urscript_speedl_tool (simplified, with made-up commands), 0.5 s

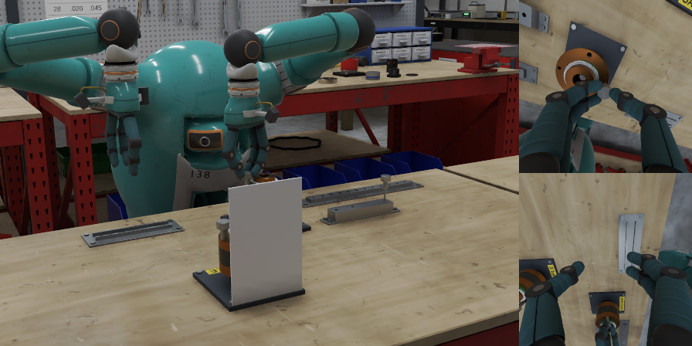R -245 295 1211, 0 100 -1, -45 1 89, 61, tips 0 -40 146, 12 38 147, -12 38 147. L -33 339 1309, 0 100 0, -70 0 -72, 10, tips 0 14 145, 12 -12 146, -12 -13 146. Base. Camera 1320, 0 26 97, 100 2 0

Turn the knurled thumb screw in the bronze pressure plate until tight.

right: speedl(in_tool([0.000, 0.000, 0.000, 0.00, 0.00, 0.00]), a=5)
right: rq_move(131)
right: set_thumb([0.000, 0.000, 0.000])
right: set_index([0.000, 0.000, 0.000])
right: set_middle([0.000, 0.000, 0.000])
left: speedl(in_tool([-0.004, 0.000, 0.000, 0.01, 0.00, 1.67]), a=5)
left: rq_move(255)
left: set_thumb([0.000, 0.000, 0.000])
left: set_index([0.000, 0.000, 0.000])
left: set_middle([0.000, 0.000, 0.000])
set_base([0.000, 0.000, 0.000])
